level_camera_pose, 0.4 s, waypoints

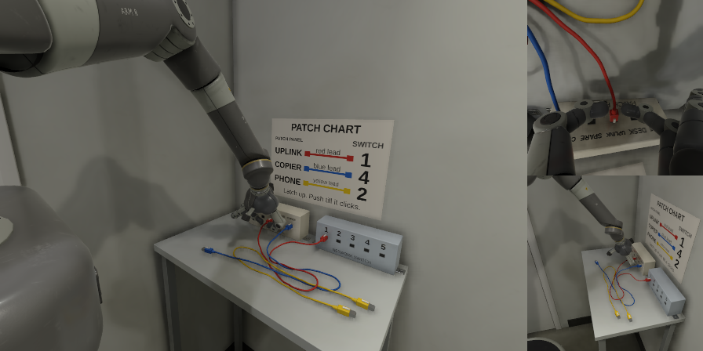R 10 375 810, 11 88 46, -83 -18 54, 18, tips 0 -22 158, 30 122 160, 0 19 160, -30 120 161. Camera 421, 0 23 97, 100 -1 0
R503594452511588546417482554018t500500500i500500500m500500500r500500500

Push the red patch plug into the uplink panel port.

R502594453512588545419482556007t500505500i500503497m500495500r500505496
